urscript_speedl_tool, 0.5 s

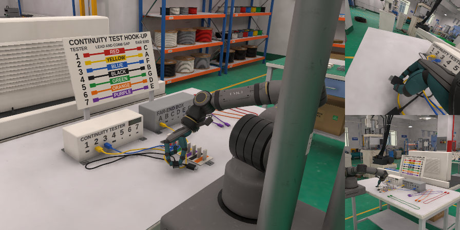R 26 490 829, 6 90 -43, -99 0 -13, 7, tips 13 25 104, 13 52 105, 6 37 53. Base. Camera 525, 1 37 93, 100 -3 0

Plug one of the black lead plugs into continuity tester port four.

speedl(in_tool([-0.005, 0.037, -0.047, 0.43, 0.02, -0.90]), a=5)
rq_move(255)
set_thumb([0.000, 0.004, -0.001])
set_index([-0.002, -0.001, -0.001])
set_middle([0.000, 0.000, 0.000])
set_base([0.000, 0.000, 0.000])
